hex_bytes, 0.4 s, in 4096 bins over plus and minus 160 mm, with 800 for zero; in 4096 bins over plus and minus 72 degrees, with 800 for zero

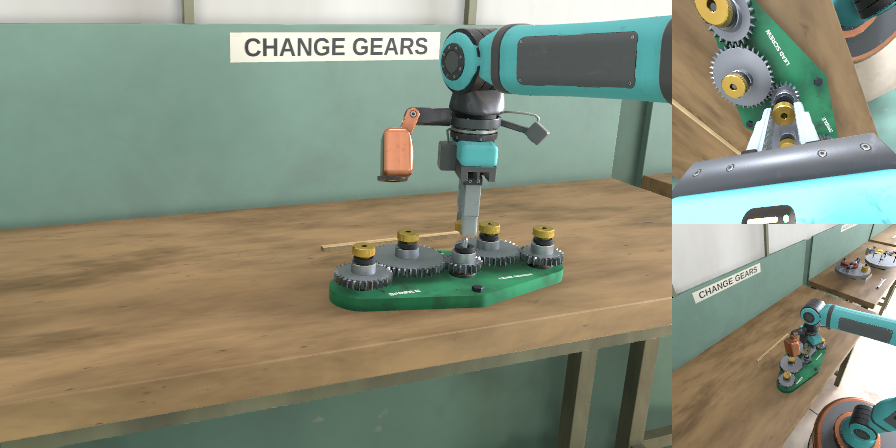R 191 313 1006, 0 100 0, 0 0 -100, 29. Base. Camera 408, 1 30 95, 100 -2 0

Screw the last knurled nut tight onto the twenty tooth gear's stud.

80480C846800800800FFC800800800
